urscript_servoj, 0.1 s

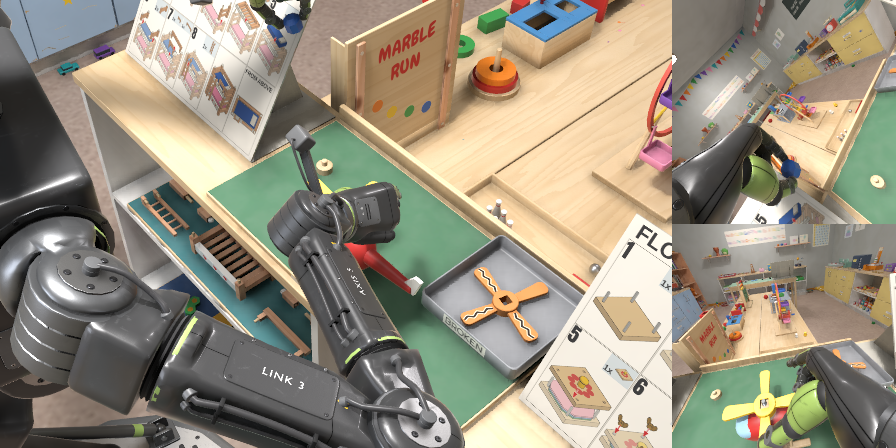R joints 64 45 -84 130 19 -65 124, 448 -32 162, 18 65 -74, 96 -27 0, 72, tips 15 -13 123, 15 105 124, 7 43 74, -10 40 65, -22 39 58. L joints 109 73 -105 124 54 -49 44, 507 265 274, 34 4 -94, -89 33 -31, 13, tips 15 -27 124, 15 -65 126, 6 -45 63, -10 -43 56, -22 -41 51. Torso joints 400. Base. Camera 17 -716 994, 34 59 -73, 87 -50 0
servoj([1.1103, 0.7918, -1.4626, 2.2662, 0.3350, -1.1332, 2.1648]) # right
rq_move(64) # right
set_thumb([0.015, -0.013, 0.123]) # right
set_index([0.015, 0.105, 0.124]) # right
set_middle([0.007, 0.043, 0.074]) # right
set_ring([-0.010, 0.040, 0.065]) # right
set_little([-0.022, 0.039, 0.058]) # right
servoj([1.9067, 1.2745, -1.8412, 2.1562, 0.9468, -0.8522, 0.7705]) # left
rq_move(222) # left
set_thumb([0.015, -0.027, 0.124]) # left
set_index([0.015, -0.065, 0.126]) # left
set_middle([0.006, -0.045, 0.063]) # left
set_ring([-0.010, -0.043, 0.056]) # left
set_little([-0.022, -0.041, 0.051]) # left
set_torso([0.400])
set_base([0.000, 0.000, 0.0000])

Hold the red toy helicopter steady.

servoj([1.1492, 0.8996, -1.4790, 2.2176, 0.4689, -0.8613, 1.9930]) # right
rq_move(65) # right
set_thumb([0.015, -0.012, 0.123]) # right
set_index([0.015, 0.106, 0.124]) # right
set_ring([-0.010, 0.041, 0.066]) # right
set_little([-0.022, 0.039, 0.059]) # right
rq_move(255) # left
set_thumb([0.015, -0.036, 0.122]) # left
set_index([0.016, -0.055, 0.123]) # left
set_ring([-0.011, -0.043, 0.055]) # left
set_base([0.000, 0.000, -0.0002])
